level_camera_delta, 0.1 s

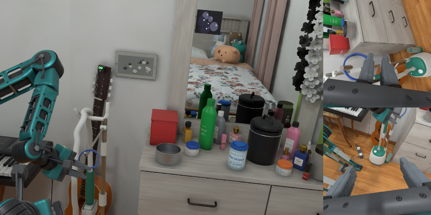R -233 489 598, -12 59 80, 91 -26 32, 94. L -202 563 924, 62 57 54, -37 82 -44, 18. Camera 1389, 3 33 94, 100 -8 0

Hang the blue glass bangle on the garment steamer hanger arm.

L492491489
